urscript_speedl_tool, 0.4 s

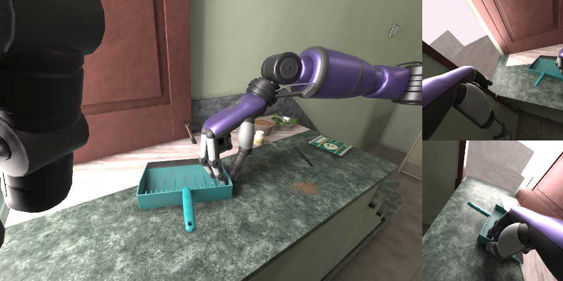R 58 359 461, 3 98 -20, -98 -1 -17, 0, tips 27 71 216, 42 93 219, 11 94 218, -18 74 98, -39 73 89. L 18 53 38, 0 100 0, 97 0 -23, 168, tips 26 19 216, 37 -182 218, 7 -183 219, -22 -184 213, -49 -181 180. Camera 397, 1 47 88, 100 -3 0

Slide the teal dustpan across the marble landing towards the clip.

speedl(in_tool([-0.067, -0.021, -0.016, 0.14, -0.02, -0.66]), a=5) # right
rq_move(255) # right
set_thumb([0.000, 0.000, 0.000]) # right
set_index([0.000, 0.000, 0.000]) # right
set_middle([0.000, 0.000, 0.000]) # right
set_ring([0.000, 0.000, 0.000]) # right
set_little([0.000, 0.000, 0.000]) # right
speedl(in_tool([0.000, 0.000, 0.000, 0.00, 0.00, 0.00]), a=5) # left
rq_move(0) # left
set_thumb([0.000, 0.000, 0.000]) # left
set_index([0.000, 0.000, 0.000]) # left
set_middle([0.000, 0.000, 0.000]) # left
set_ring([0.000, 0.000, 0.000]) # left
set_little([0.000, 0.000, 0.000]) # left
